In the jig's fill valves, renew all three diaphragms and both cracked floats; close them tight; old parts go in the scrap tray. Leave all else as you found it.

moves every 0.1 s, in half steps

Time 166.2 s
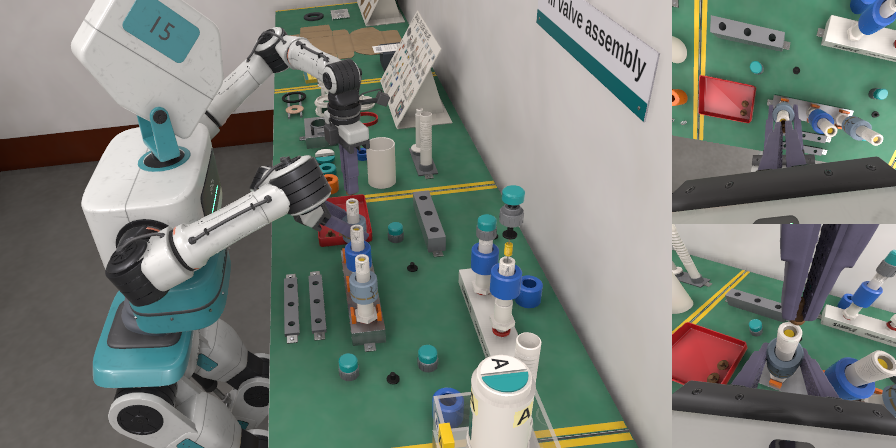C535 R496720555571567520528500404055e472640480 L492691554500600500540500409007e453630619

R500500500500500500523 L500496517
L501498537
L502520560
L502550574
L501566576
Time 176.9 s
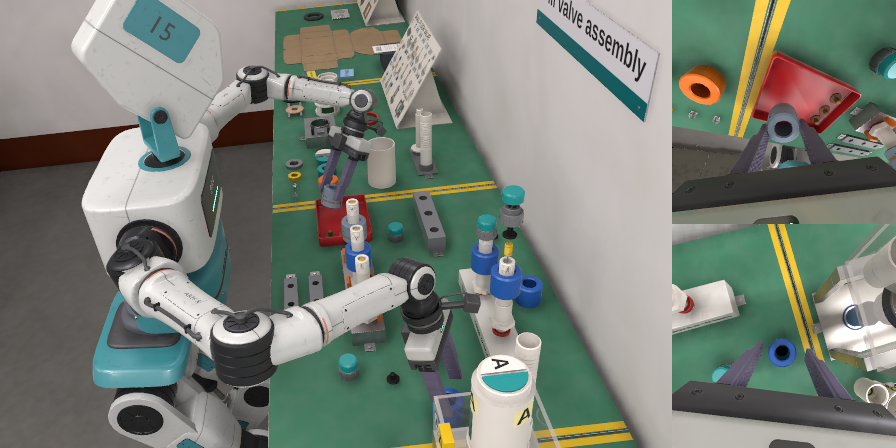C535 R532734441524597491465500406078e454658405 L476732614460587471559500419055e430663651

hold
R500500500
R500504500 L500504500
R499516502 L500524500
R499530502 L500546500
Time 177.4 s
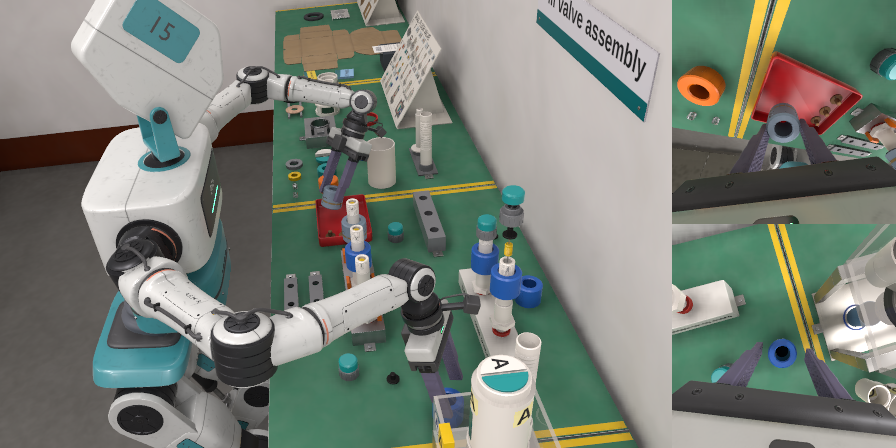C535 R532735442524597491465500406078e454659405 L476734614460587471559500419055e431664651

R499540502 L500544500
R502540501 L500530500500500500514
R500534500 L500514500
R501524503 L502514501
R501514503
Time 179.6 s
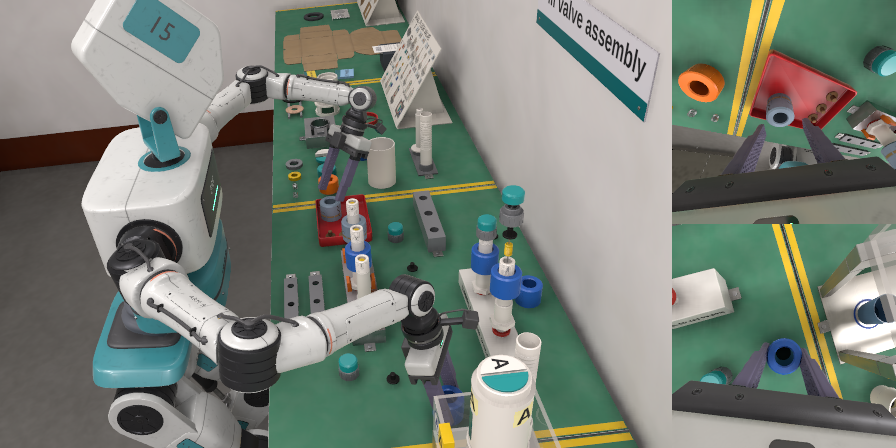C535 R531742442524597491465500406055e455662406 L476728612462588473558500418069e430663651

R490432518 L513418453508506488500e510466492
R480416532 L515420443509506487505e516458487
R473412547 L517424437509506487500
R466418557e504460512 L517428434508506488505
R464422563e506458516 L518430432506506487500
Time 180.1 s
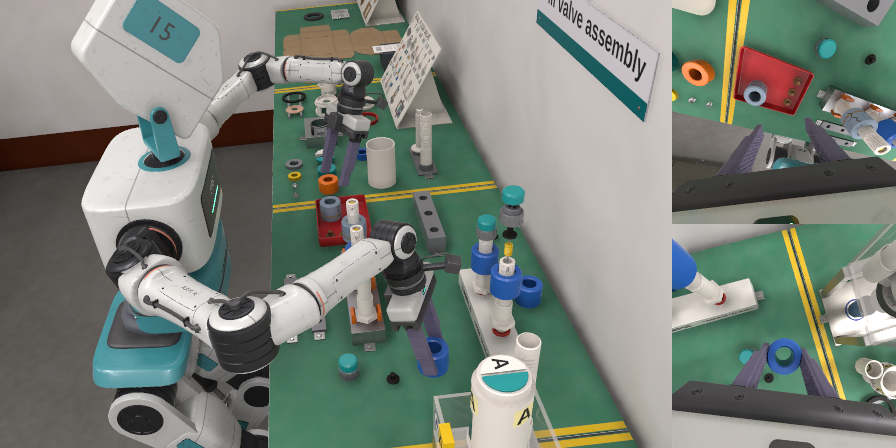C535 R526721452525596491465500406055e454653407 L480708597471594482553500415077e436653647

R460426568 L519432428506506487500
R458432571 L519436423506506487500
R457436572 L521442420507506486500
R455440576 L522450416507506486500
R454442577 L523462411506506487500
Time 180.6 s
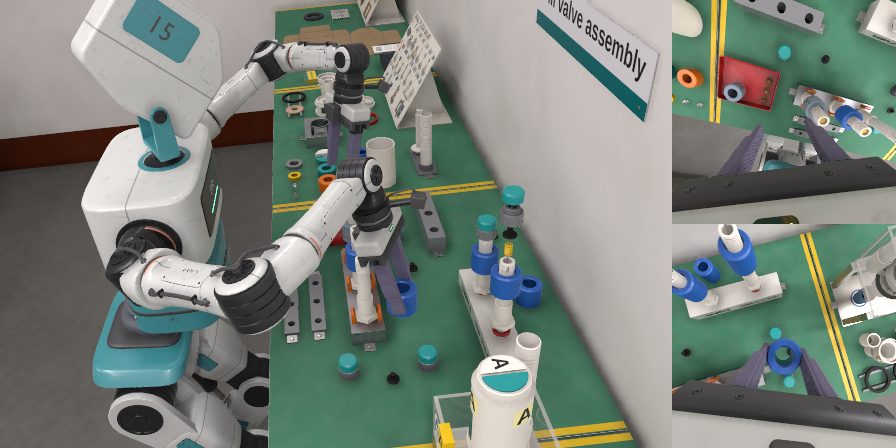C535 R513701474525596491465500406054e458643414 L486690573484598492547500412077e447642634

R452446579e516456547 L523490411506506487500e541468438
R452452583 L523520414506508485500e535478442
R451458585 L518556435506508485500
R452470583 L514582459505506486500
R460494568 L509582480504504488500
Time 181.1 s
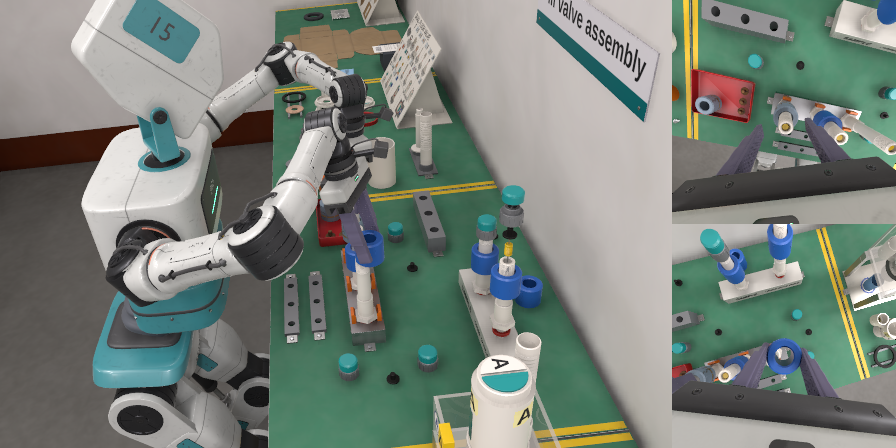C535 R499690497525596490465500406054e463632430 L491702555496600499542501409077e457639621

R473516547 L505566493502504490500
R487516523 L501536498
R497506505 L502512501
L500500500500500500500
R500500500 L500500500
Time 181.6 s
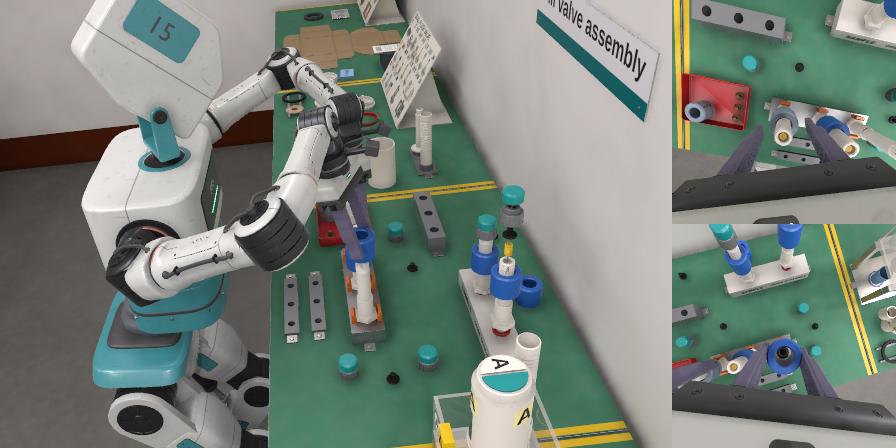C535 R497692501524597491465500406055e465632434 L492709554500600500540500408077e458643621

R500502500 L500502500
R500514500 L500516500
R500526500 L500530500
R502538501 L502532501
R502548501e507514497 L500526500500500500475e502504501
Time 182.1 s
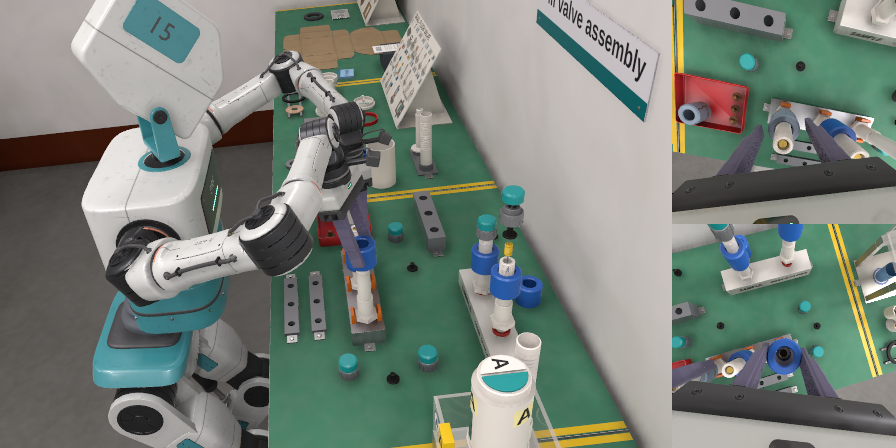C535 R497699502524597491465500406055e466634434 L492715554500600500540500408077e458645622

R500560500 L500514500
R500568500
R500572500 L500500500
R500566500 L500500500500500500495
R498550499
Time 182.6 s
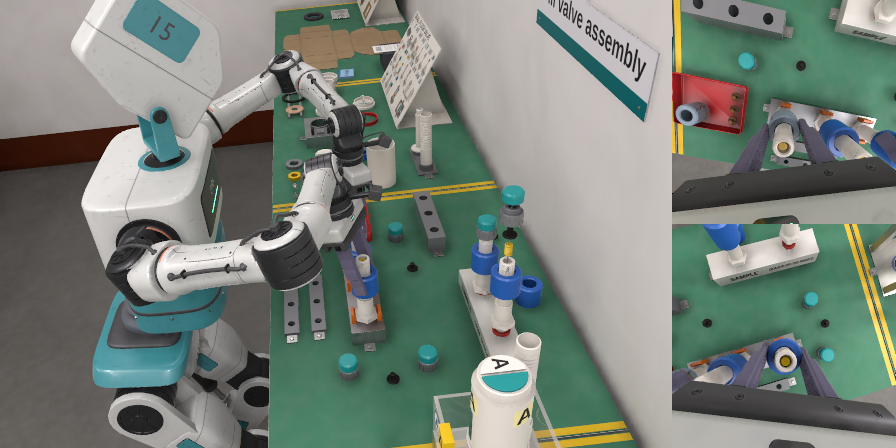C535 R497717501524597491465500406054e469641434 L492716554500600500540500408055e459645622

R500532500500500500513
R500514500
hold
hold
hold
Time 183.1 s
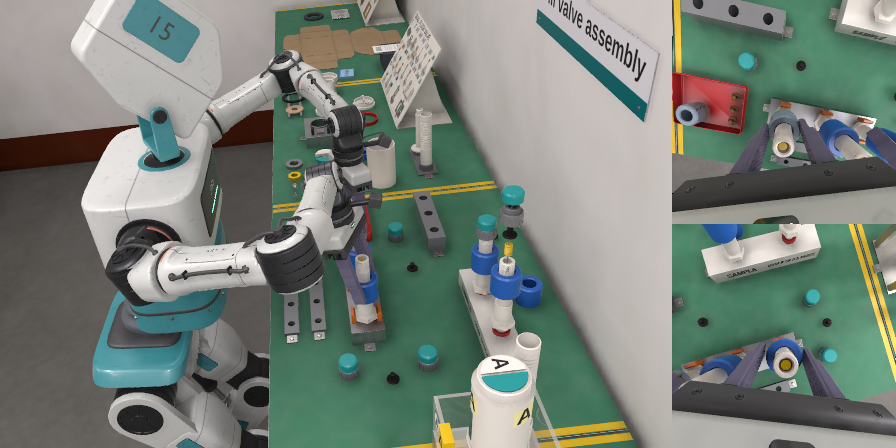C535 R497720501524597491465500406068e470643434 L492716554500600500540500408055e459645622

hold
L500496500
L500478500
L500456500
L500434500
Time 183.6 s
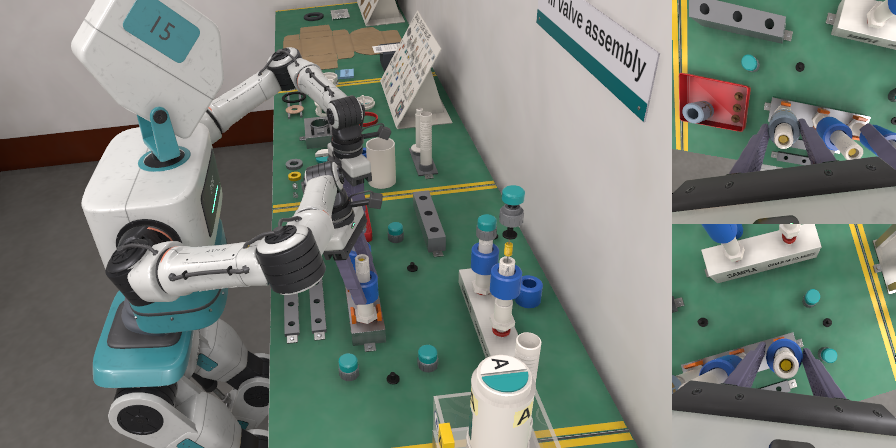C535 R497720501524597491465500406067e470643434 L492709554500600500540500408055e458643622

L500418500
L500410500
R500496500 L499414502e487460491
R500472500 L497432518500506500500
R502446501 L496454541500512500500
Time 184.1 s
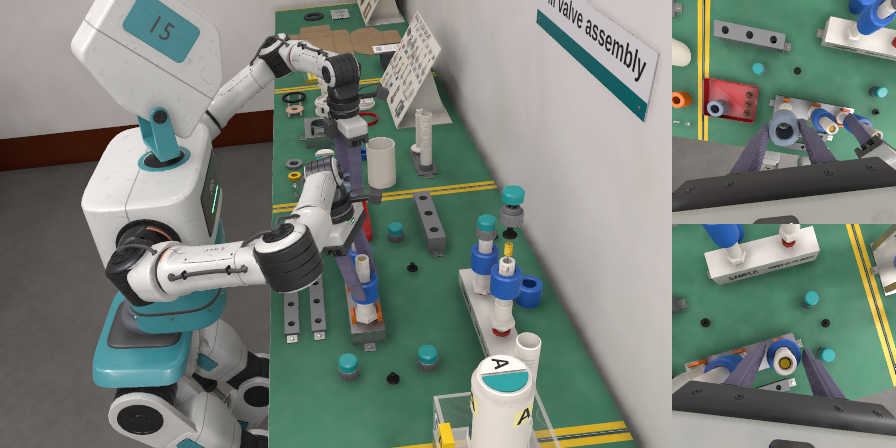C535 R497717501524597491465500406067e470642434 L492689556500600500538500408055e455634620

R506440499502500501500 L494486571500518500500
R517450493501500503493 L494514593500524500500
R544478482501500506500e494496491 L494536600502526501500
R570506473503500509479e501514488 L495550599502526501500e453538565
R576528458505500511500 L496560590502526501500
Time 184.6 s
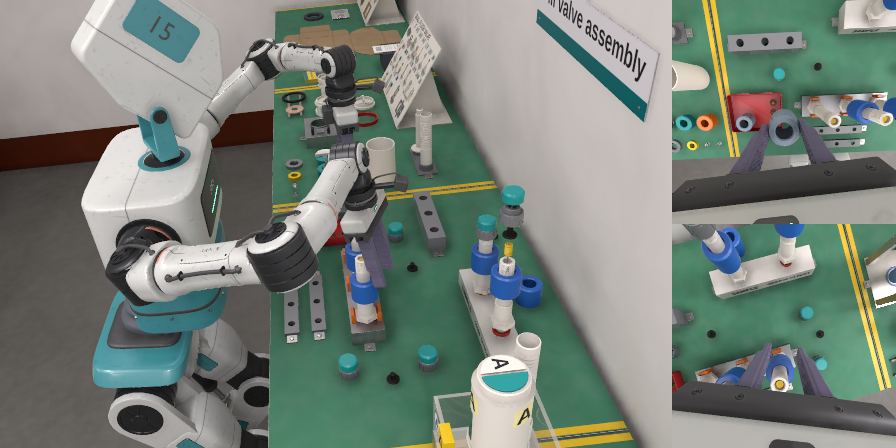C535 R508709497518598493465500406046e468640432 L490695583500600499515499401055e444642637

R565542445503500509487 L495568581500526500500
R542554436503500509500 L493578573500526500500
R519560430503500509500 L496586565503526499500
R497564427503500509500 L498594552503526499500
R479564429503500509500 L498596538500526500500e474534521
